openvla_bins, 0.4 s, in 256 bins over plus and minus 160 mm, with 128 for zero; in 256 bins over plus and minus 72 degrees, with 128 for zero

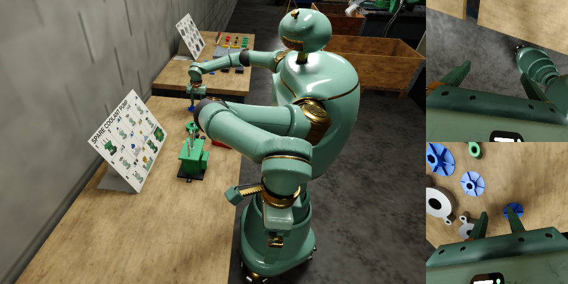R -97 -233 1545, -1 79 62, -98 -12 13, 42. L 118 193 550, -1 78 63, 10 -62 78, 110. Base. Camera 853, 2 -78 -63

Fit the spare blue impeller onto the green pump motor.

111 113 150 128 128 128 96 128 128 128 128 128 128 255 128 128 128
